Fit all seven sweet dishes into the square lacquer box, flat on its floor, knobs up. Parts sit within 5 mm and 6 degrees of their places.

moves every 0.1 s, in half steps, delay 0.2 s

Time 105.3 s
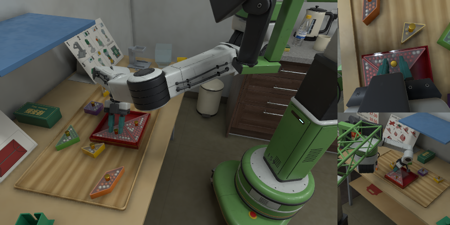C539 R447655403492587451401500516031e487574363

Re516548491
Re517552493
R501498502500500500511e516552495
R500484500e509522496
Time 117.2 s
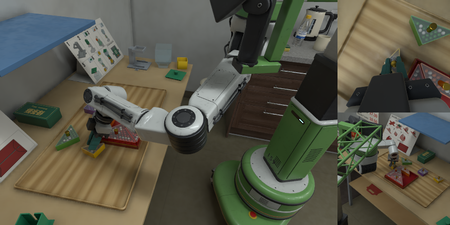C539 R427656384456587478454499589017e511589341

R500478500
R501456502
R504432505e494458492
R509420513499502498500e493448490
R524424537500510500500
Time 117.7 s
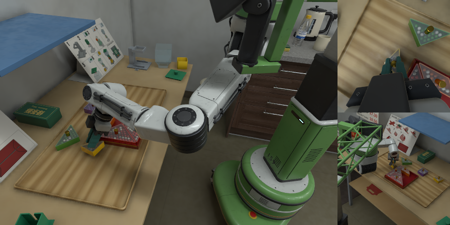C539 R427651384456587478454499589017e511584340

R543446562500516500500
R554470580500520500500
R560488588500522500500e486496511
R561498589500524500500e481496514
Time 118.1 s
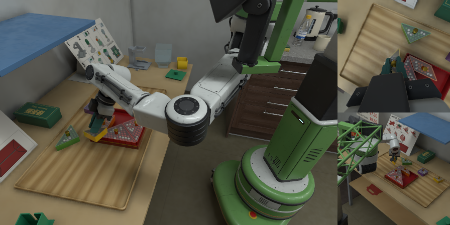C539 R433637394454587481461500592017e510578339

R561498589500524500500
R562500591500524500500
R564500590500524500500
R562500588502524499500e464504536
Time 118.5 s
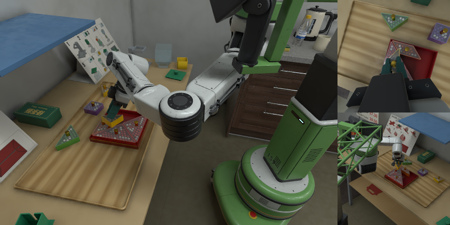C539 R446636412452587489478500598017e505579343

R560502588502522499500
R552512578500520500500
R546524566500518500500
R531532542500512500500
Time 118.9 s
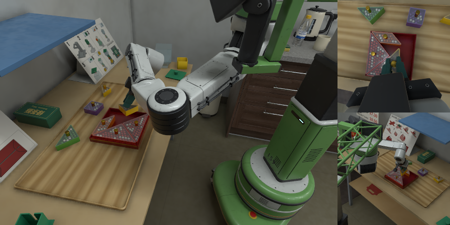C539 R459637431451587498494499600017e497581351

R517538523500506500500e492520516
R506532508
R502520503
R501508502
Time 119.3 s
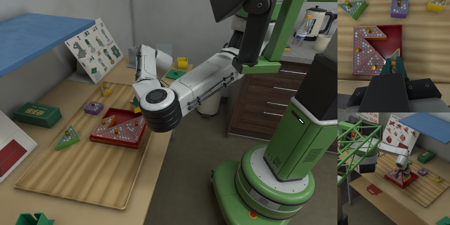C539 R465644439451587501502500600017e495586355

hold
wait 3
R500502500
R499508498
R500518500
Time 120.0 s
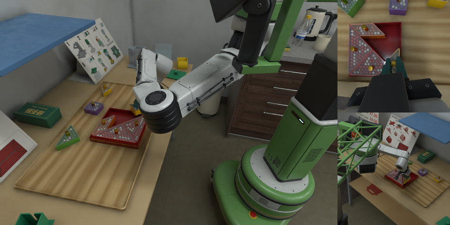C539 R465646439451587501502499600017e495587356

R502526499
R502530499
R503528500
R504522502
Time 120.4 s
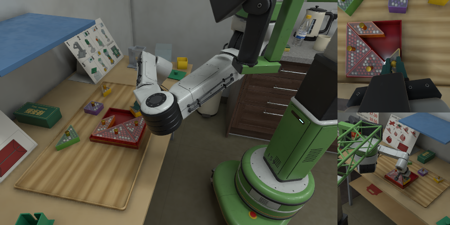C539 R465651439451587502502499600017e496590356

R504516502
R503510500
R503506500
hold
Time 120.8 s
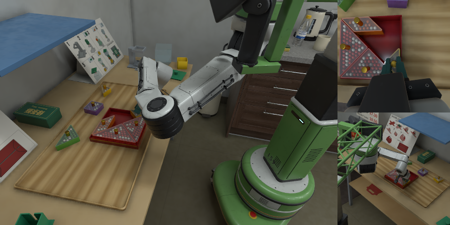C539 R465655439451587501502499600017e497592356

hold
R500500500502500499514
hold
hold
